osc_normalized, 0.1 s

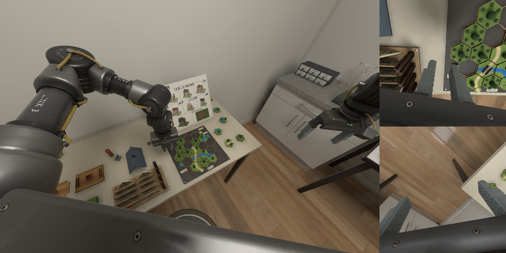R 469 -425 279, 0 0 -100, 0 100 0, 110. L 421 167 132, 0 0 -100, 44 -90 0, 23. Base. Head 9 50. Camera 124 11 673, 63 10 -77, 16 -99 0

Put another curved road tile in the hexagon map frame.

[-0.001, -0.002, 0.000, 0.000, 0.000, 0.000, -1.00, 0.000, 0.000, 0.000, 0.000, 0.000, 0.000, 0.58, 0.090, 0.001, 0.041, 0.000, 0.000]
